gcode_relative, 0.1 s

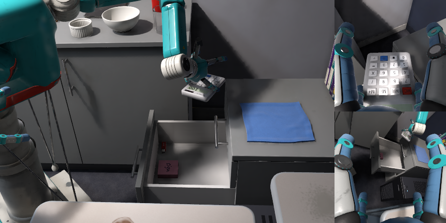R 392 -61 587, -31 85 -43, 95 28 -13, 126, tips 0 -73 123, 72 0 123, 0 72 123, -72 0 123. L 310 632 386, -22 84 -50, 58 52 63, 126, tips 0 73 123, 73 0 123, 0 -82 118, -76 0 121. Camera 1103 -178 1056, -63 50 -60, 65 76 -6

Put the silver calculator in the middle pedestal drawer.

T2 G91 G1 X-8.1 Y-18.7 Z-10.0 A0.1 B0.1 C-2.4 S126.1
